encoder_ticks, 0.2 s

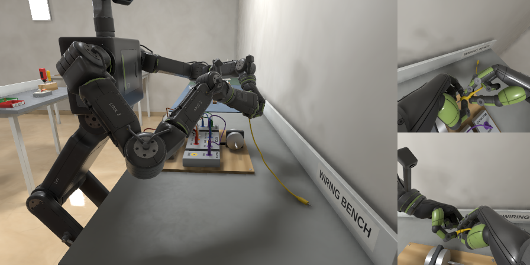R joints 44 31 -44 117 34 -64 81, 518 -14 190, 14 71 -69, 99 -11 9, 0, tips 15 39 124, 25 57 126, 6 50 124, -10 40 62, -21 39 56. L joints 73 29 -70 82 95 -64 47, 518 1 167, -50 -56 -66, -87 33 38, 0, tips 18 -36 106, 19 -56 107, 6 -45 63, -10 -43 56, -22 -42 51. Torso joints 415. Base. Camera 405 -878 407, -6 94 -33, 100 7 0
2547,2401,1549,3375,2439,1318,2970,0,15,39,124,25,57,126,6,50,124,-10,40,62,-21,39,56,2884,2383,1252,2979,3134,1315,2588,0,18,-36,106,19,-56,107,6,-45,63,-10,-43,56,-22,-42,51,415,0,0,2048

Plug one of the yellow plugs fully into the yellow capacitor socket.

2547,2401,1548,3375,2438,1319,2969,0,16,54,119,22,47,123,5,46,121,-10,40,59,-20,39,55,2885,2383,1253,2978,3134,1314,2588,0,19,-44,101,20,-48,103,6,-45,63,-10,-42,56,-21,-41,51,415,0,0,2048
